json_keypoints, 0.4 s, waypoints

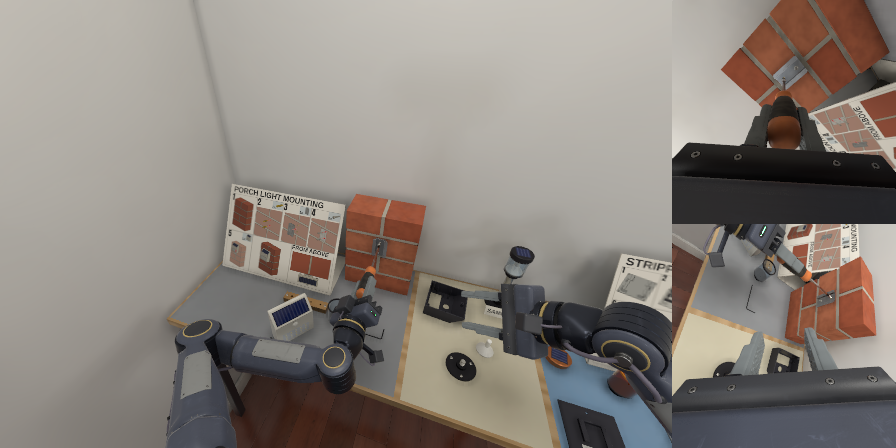R 467 -101 286, 42 70 -58, 68 19 71, 48. L 539 120 201, 100 1 0, -1 73 -68, 29. Base. Camera 55 29 746, 76 27 -59, 33 -94 0
{"right": {"points": [417.3, -184.6, 355.6, 444.2, -107.1, 261.7, 490.0, -94.3, 309.6]}, "left": {"points": [418.7, 119.3, 201.4, 538.5, 138.1, 184.4, 538.8, 102.1, 217.7]}, "base": [0.0, 0.0, 0.000]}

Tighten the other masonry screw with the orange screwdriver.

{"right": {"points": [417.6, -184.6, 355.3, 444.5, -107.1, 261.5, 490.3, -94.3, 309.5]}, "left": {"points": [422.3, 118.9, 201.0, 542.3, 128.1, 197.0, 542.3, 110.4, 206.3]}, "base": [0.3, 0.0, 0.000]}
